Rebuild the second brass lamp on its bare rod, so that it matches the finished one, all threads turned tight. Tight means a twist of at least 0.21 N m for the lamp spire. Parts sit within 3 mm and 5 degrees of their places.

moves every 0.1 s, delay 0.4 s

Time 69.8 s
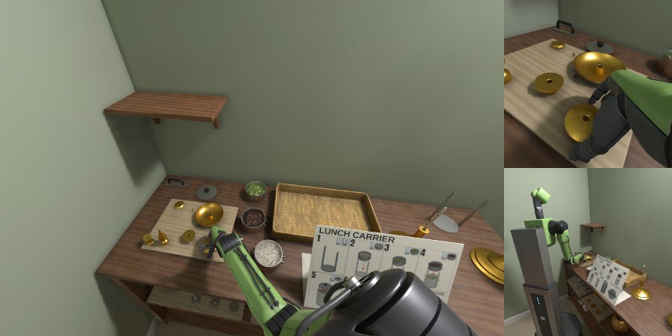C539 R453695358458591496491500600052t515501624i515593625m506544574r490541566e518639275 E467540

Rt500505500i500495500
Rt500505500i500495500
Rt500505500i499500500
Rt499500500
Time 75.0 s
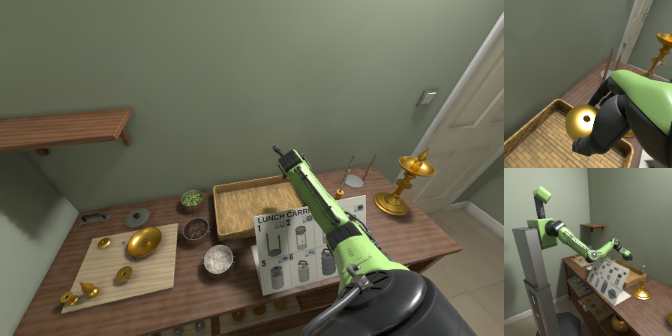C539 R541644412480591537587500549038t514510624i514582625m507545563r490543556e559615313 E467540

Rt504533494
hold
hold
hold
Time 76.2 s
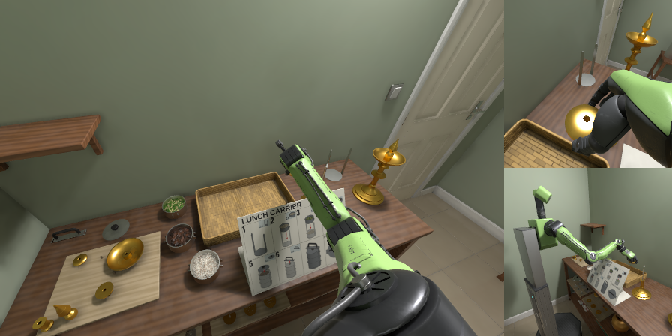C539 R548638414484591539592500539038t515510625i514582625m507545563r490543556e559610318 E467540

R540488501500513499500
R537498499500511499500
R528505498500508500500
R516508498500505500500
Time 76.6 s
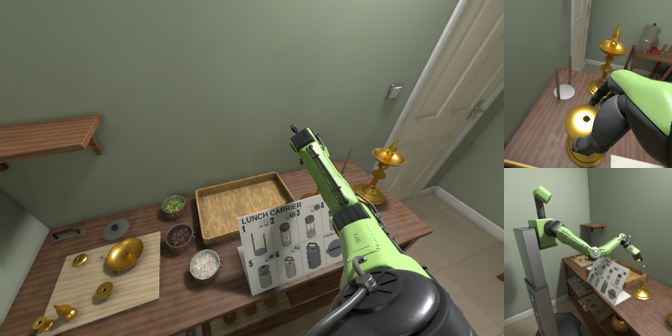C539 R564626416493591542599500516038t515510625i514582625m507545563r490543556e563602323 E467540

R507505498
hold
hold
hold
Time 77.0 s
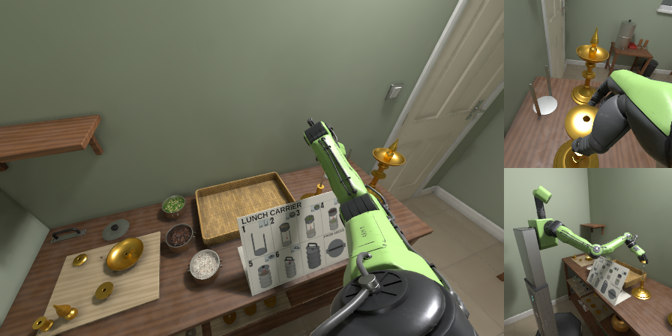C539 R578627416499591542600500501038t515510625i514582625m507545563r490543556e565599324 E467540

hold
hold
R499497499
hold
hold
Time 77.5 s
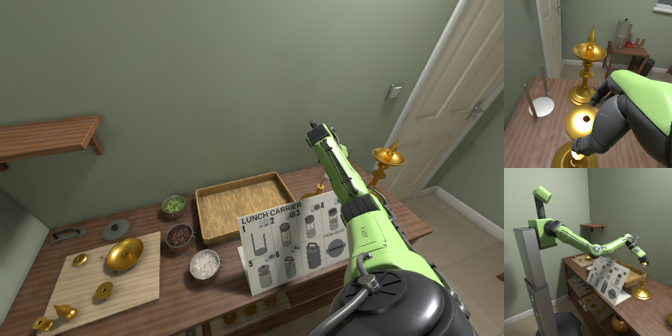C539 R579628416500591542600500501038t515510625i514582625m507545563r490543556e565599323 E467540

hold
R499502499501501500500
R498505499
R498506499501500500500
R499505500
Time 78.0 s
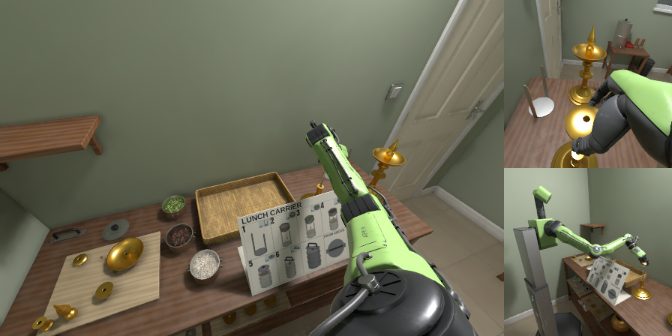C539 R579628416500591542600500501038t515510625i514582625m507545563r490543556e565599323 E467540

R499505500
R499506499500499500500
R499511499
R500519499500498500500
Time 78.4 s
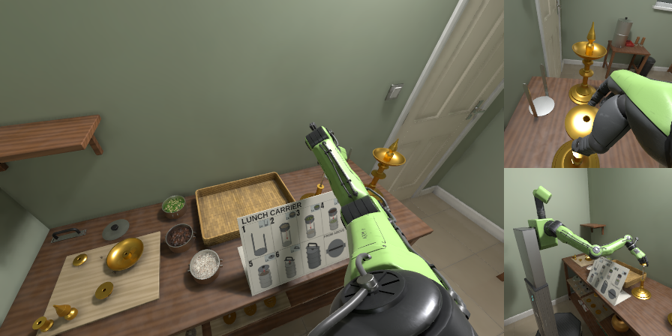C539 R579630416500590543600500500038t515510625i514582625m507545563r490543556e565600323 E467540

R500528500500496500500
R500534500500494500500
R499536499500493500500
R499534499501493500500
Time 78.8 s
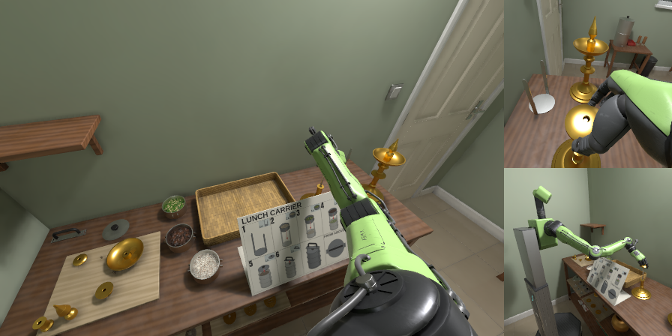C539 R579635416499590543600500501038t515510625i514582625m507545563r490543556e565601322 E467540

R500530499500493500500
R500524499500494500500
R499518500500495500500
R499514500500496500500
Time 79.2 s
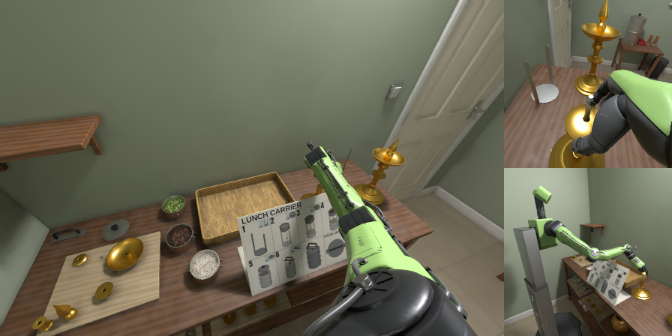C539 R579652416495590543599500512038t515510625i514582625m507545563r490543556e564607318 E467540

R499510500501497500500
R500506499501498500500
R500502499
R500500499500499500500
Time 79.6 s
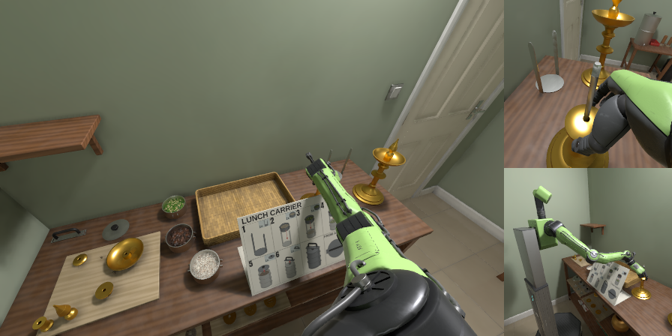C539 R579662416491591542598500519038t515510625i515582625m507545563r490543556e563609317 E467540

hold
hold
R499500500t501517498i502483498
Rt499500500i500500501
